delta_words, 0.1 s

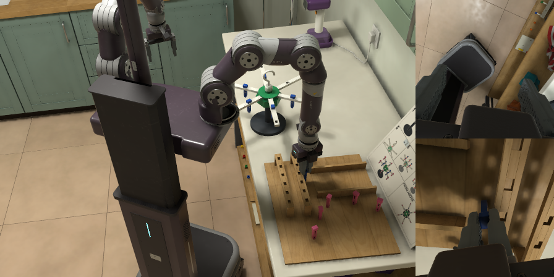R 258 1289 1197, 0 100 0, -94 0 -35, 13. L -268 1090 1694, 0 100 0, 96 0 28, 94. Base. Camera 1363, -5 68 73, 100 7 0

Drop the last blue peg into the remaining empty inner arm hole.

R up 11 close 13 L right 0 B500500500
